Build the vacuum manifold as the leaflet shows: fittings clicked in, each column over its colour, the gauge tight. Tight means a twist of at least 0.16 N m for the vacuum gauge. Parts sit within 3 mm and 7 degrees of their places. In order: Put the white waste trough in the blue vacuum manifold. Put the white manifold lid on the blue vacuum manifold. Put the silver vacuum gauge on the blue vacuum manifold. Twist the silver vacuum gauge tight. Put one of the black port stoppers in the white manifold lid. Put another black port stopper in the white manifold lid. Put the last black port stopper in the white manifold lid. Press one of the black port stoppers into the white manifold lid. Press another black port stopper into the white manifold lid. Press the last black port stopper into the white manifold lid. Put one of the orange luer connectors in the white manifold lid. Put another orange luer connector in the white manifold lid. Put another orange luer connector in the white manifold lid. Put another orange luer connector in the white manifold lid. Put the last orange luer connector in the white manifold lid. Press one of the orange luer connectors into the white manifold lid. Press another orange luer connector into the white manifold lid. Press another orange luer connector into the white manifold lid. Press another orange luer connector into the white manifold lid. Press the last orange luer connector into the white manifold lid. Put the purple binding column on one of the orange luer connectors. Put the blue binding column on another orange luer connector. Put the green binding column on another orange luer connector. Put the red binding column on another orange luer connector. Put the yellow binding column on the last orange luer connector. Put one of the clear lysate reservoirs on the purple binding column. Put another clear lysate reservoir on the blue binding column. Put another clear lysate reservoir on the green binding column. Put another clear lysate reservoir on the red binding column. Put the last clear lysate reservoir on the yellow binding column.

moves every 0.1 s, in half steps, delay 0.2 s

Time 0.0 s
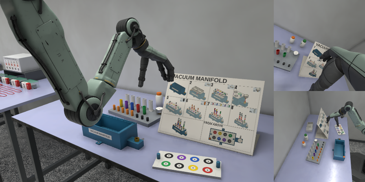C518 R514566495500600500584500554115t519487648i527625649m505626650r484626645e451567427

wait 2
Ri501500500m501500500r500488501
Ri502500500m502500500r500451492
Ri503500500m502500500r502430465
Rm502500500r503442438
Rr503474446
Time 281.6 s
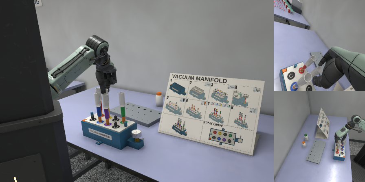C518 R458579510500600505510495599026t519525649i519588650m508552589r486548580e398556427

R499472499
R498450496
R495430490
R487430476
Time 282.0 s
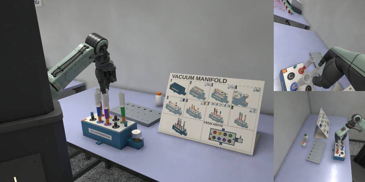C518 R458576510500600505510495599026t519525649i519588650m508552589r486548580e399556428

R478442457
R473460447
R473476450
R479490458
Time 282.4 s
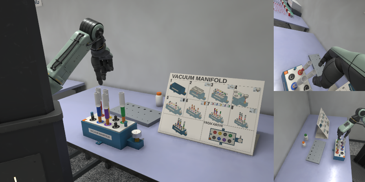C518 R454560503501600505510495599026t519525649i519588650m508552589r486548580e400556428

R484496468
R491498483
hold
hold
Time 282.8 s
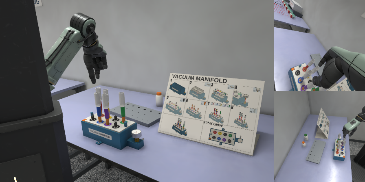C518 R450558495501600505510495599026t519525649i519588650m508552589r486548580e395556425

hold
hold
hold
hold
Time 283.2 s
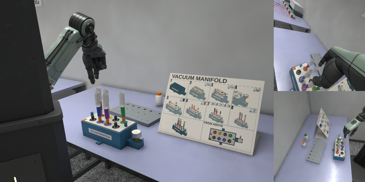C518 R450558494500600505510495599026t519525649i519588650m508552589r486548580e396556425

hold
hold
hold
hold
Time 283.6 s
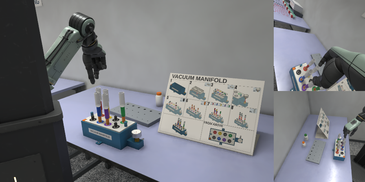C518 R450558494500600505510495599026t519525649i519588650m508552589r486548580e396556425

hold
hold
hold
hold
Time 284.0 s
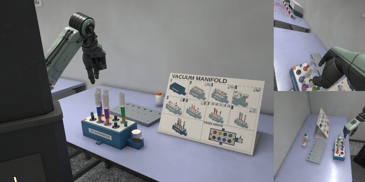C518 R450558494500600505510495599026t519525649i519588650m508552589r486548580e396556425

done
